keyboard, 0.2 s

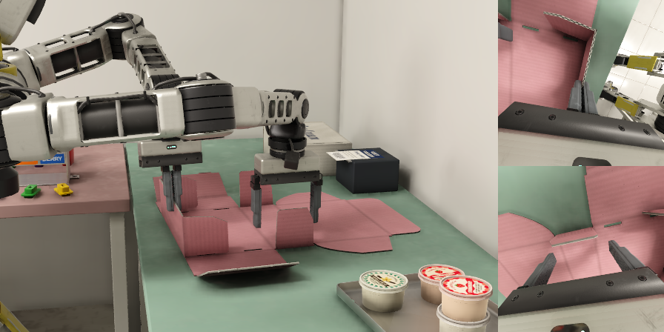R 69 471 1375, -1 100 0, -96 0 -27, 100. L -137 446 1379, 7 98 -20, -96 2 -27, 2. Base. Camera 519, 0 26 97, 100 0 0

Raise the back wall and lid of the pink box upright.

R> d7 f1 s21 L> x2
